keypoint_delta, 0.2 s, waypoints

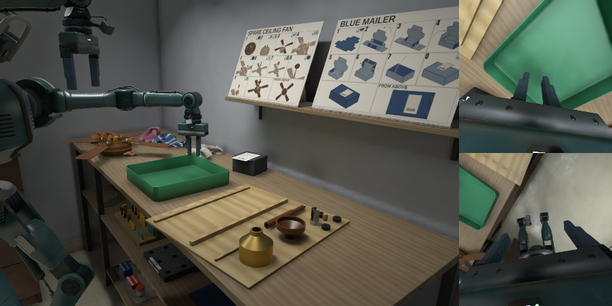R -374 53 863, 0 100 0, -8 0 -100, 110. L -140 346 1261, 0 100 0, -96 0 28, 26. Base. Camera 477, 0 26 96, 100 -1 0

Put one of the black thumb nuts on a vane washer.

R500500500 L500500500 B512497481
